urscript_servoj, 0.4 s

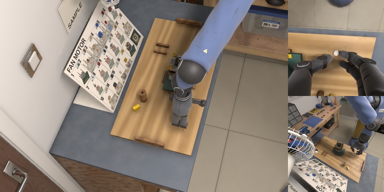R joints -25 126 8 117 -57 19 84, 602 -551 60, 0 0 -100, 65 76 0, 21, tips 0 -22 177, 15 21 179, -15 21 178. Torso joints 573. Base. Camera 863 11 1330, -11 -49 -87, -92 37 -10
servoj([-0.4351, 2.2005, 0.1431, 2.0468, -0.9900, 0.3324, 1.4652])
rq_move(220)
set_thumb([0.000, -0.022, 0.177])
set_index([0.015, 0.021, 0.179])
set_middle([-0.015, 0.021, 0.178])
set_torso([0.573])
set_base([0.000, 0.000, 0.0000])

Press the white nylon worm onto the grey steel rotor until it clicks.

servoj([-0.4512, 2.1943, 0.1446, 2.0471, -0.9800, 0.3176, 1.4670])
rq_move(221)
set_thumb([0.000, -0.023, 0.177])
set_index([0.015, 0.020, 0.178])
